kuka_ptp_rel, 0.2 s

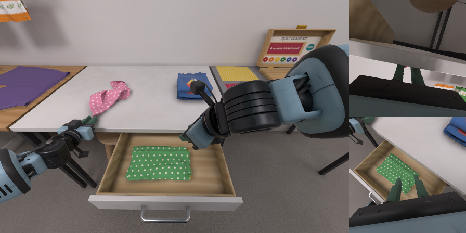R joints 152 33 -112 126 71 -51 53, 494 -39 901, 47 38 -80, 74 -66 13, 33. L joints 80 64 -67 104 -18 -37 -87, 667 370 794, 98 -1 -21, 2 100 1, 18. Torso joints 293. Base. Head 0 42. Camera 232 0 1200, 74 0 -67, 0 -100 0

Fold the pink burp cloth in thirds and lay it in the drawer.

L: PTP_REL {A1 0.35, A2 -0.79, A3 0.13, A4 -0.88, A5 0.47, A6 -0.11, A7 -0.10}
